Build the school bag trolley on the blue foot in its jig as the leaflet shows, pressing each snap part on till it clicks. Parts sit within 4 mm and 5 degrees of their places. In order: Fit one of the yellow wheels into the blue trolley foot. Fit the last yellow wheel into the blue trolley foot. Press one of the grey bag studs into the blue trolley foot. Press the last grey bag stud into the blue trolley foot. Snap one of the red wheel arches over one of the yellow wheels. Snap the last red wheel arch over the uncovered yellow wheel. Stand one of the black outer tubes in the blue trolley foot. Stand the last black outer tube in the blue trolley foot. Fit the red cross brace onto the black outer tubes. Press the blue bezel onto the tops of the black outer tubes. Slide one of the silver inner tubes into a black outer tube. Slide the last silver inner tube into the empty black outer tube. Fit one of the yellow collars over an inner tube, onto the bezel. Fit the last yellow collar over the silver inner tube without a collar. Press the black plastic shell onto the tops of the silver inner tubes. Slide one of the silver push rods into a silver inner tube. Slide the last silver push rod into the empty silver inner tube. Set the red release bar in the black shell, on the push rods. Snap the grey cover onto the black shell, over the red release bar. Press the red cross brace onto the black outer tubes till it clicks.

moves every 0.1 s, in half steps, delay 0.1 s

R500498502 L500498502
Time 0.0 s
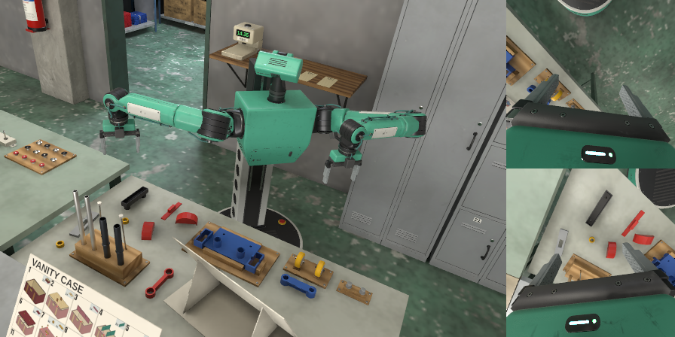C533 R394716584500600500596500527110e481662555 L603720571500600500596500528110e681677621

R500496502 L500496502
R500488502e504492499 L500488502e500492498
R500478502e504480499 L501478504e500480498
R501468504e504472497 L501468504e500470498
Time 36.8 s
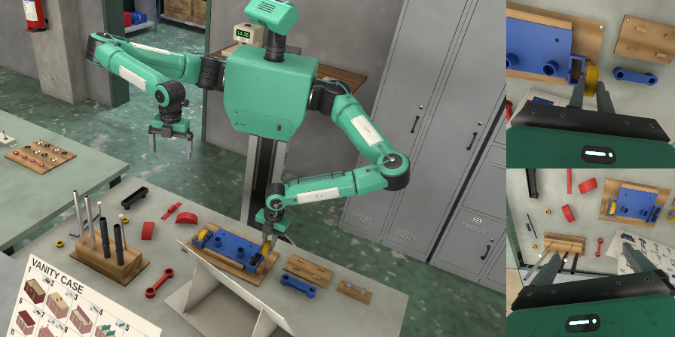C533 R449685537500600500599500483110e381623601 L534756513500600500589500453021e620666511

L476518503
hold
L502498502
hold
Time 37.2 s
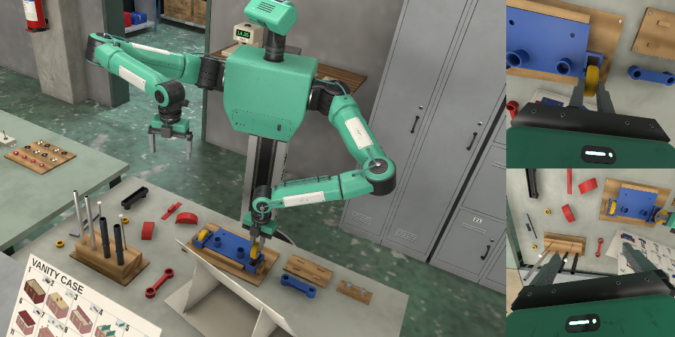C533 R449685537500600500599500483110e381623601 L527760514500600500589500454021e613669509

hold
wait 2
L504498501
hold
hold
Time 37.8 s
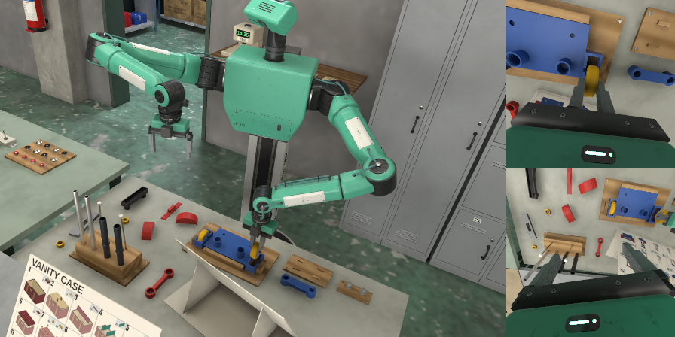C533 R449685537500600500599500483110e381623601 L527760514500600500588500453021e613669509

hold
L502512502
L503526504500502500500
L503526504
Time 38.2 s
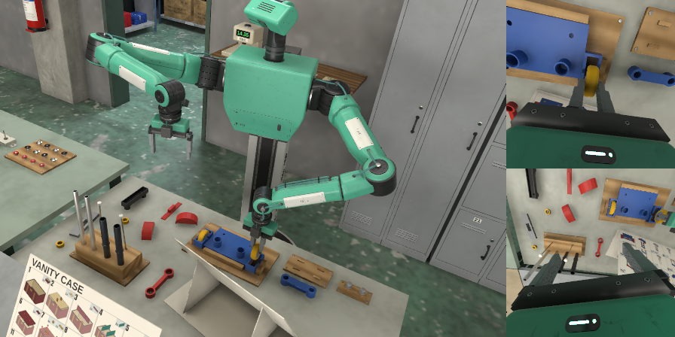C533 R449685537500600500599500483110e381623601 L527762514500600500588500453021e613670510

L502524502
L500532502
L501542504
L500536502
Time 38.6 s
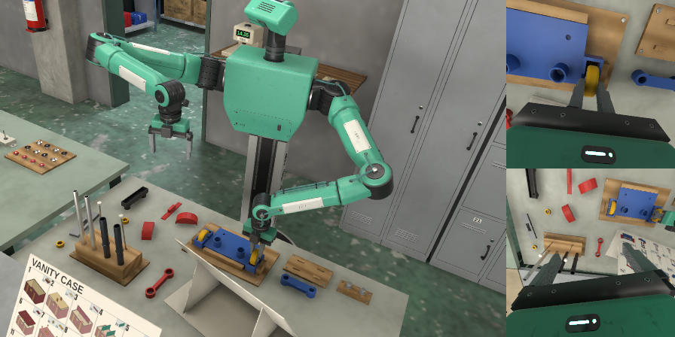C533 R449685537500600500599500483110e381623601 L527769514500600500588500453021e612674510

L502526502e490512501
L502512500
hold
hold
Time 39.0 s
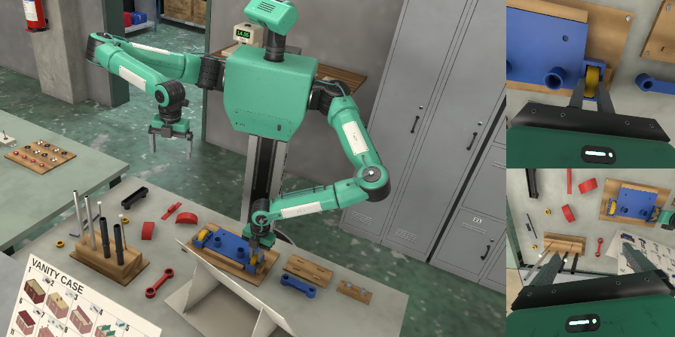C533 R449685537500600500599500483110e381623601 L527774514500600500588500453021e611677511

hold
L502502502500500500515
L502500502
hold
hold
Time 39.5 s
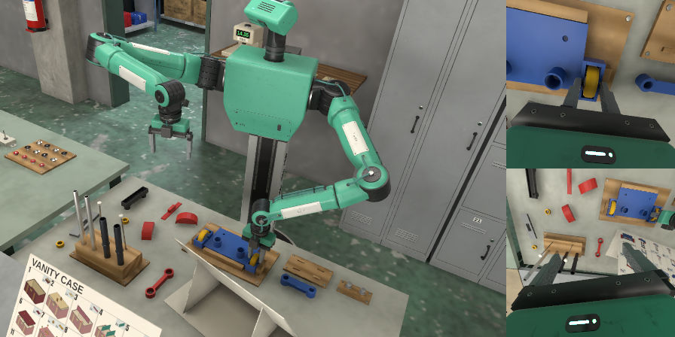C533 R449685537500600500599500483110e381623601 L527774514500600501588500453036e611677511

L502492502
L506464501
L516436498500500500504
L545436492
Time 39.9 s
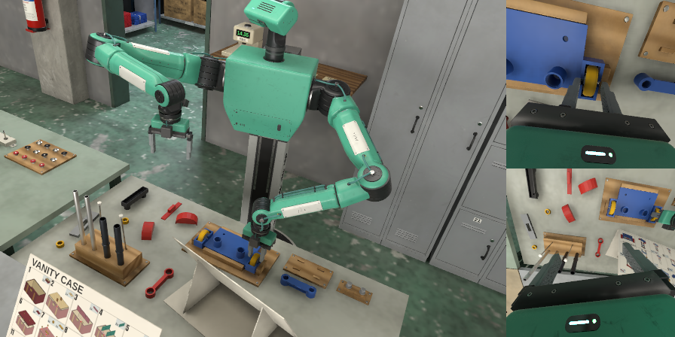C533 R449685537500600500599500483110e381623601 L528771514500600500588500453036e612675511

L577452487e575458514
L599476484e586466524
L602494482e587478532
L605506483e586486539
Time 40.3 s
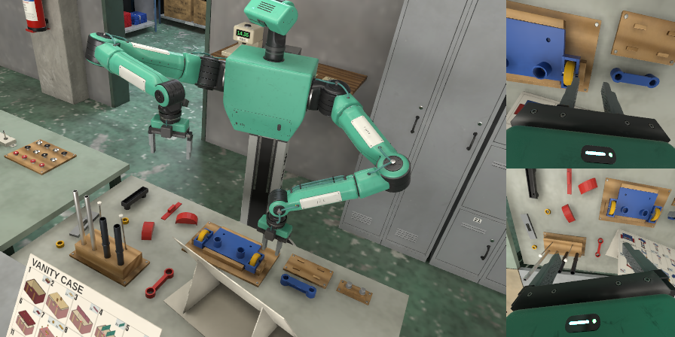C533 R449685537500600500599500483110e381623601 L542760511500600500588500453040e627667514

L604510481e578488542
L602514482e575488544
L603516484e569486545
L603518484
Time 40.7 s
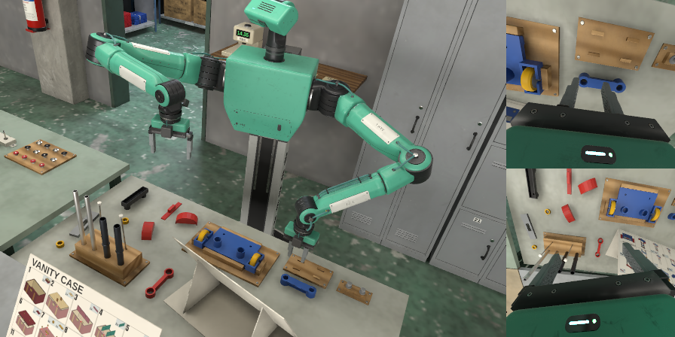C533 R449684537500600500599500483110e381623601 L565763506500600500588500453040e646664523

L600516482
L603518484
L602518482
L600516482e540488541
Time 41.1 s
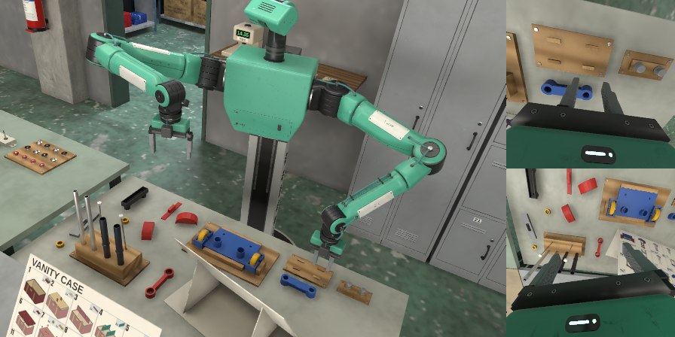C533 R449685537500600500599500483110e381623601 L588767502500600500588500453040e660662534

L597514485e536490539
L581508487e529494534
L565506489e519494524
L536502495
